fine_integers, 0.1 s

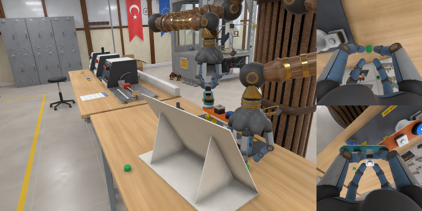R 390 68 230, 0 -1 -100, 95 32 0, 35, tips 0 -25 179, 28 1 180, 0 29 179, -26 1 180. L 435 437 60, 0 0 -100, -69 73 0, 43, tips 0 31 179, 32 0 179, 0 -31 179, -31 0 179. Base. Camera 890 993 491, -24 -91 -33, -96 27 -6
39007,6833,22983,18307,25455,-133,3520,0,-2537,17919,2791,51,17964,20,2943,17882,-2630,87,17951,43505,43653,6026,11579,-29174,-26,4322,0,3137,17886,3157,14,17884,-39,-3145,17857,-3122,-7,17891,0,0,0

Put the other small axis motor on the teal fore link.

38941,7052,21017,18396,25451,-10,2070,0,-1976,17691,1877,121,17561,71,2239,17580,-1643,33,17532,43522,43582,6051,11577,-29176,-27,4374,0,3101,17873,3159,14,17942,-38,-3180,17871,-3135,-7,17950,-3,10,3
